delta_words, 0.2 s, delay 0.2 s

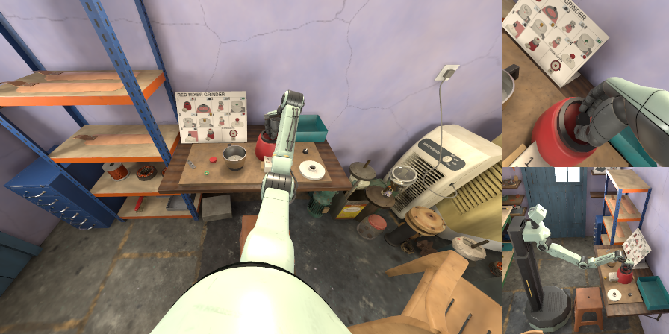R 109 514 739, 1 100 1, -26 -1 97, 30, tips 21 32 148, 30 80 149, 8 81 149, -14 48 76. Base. Head 0 46. Camera 665, 0 72 70, 100 0 0

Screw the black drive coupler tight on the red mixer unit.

R right 1 up 1 away 1 ccw 27 tipleft 1 close 1t498502501i501499501m500498502r500500504 B500500500 E499500
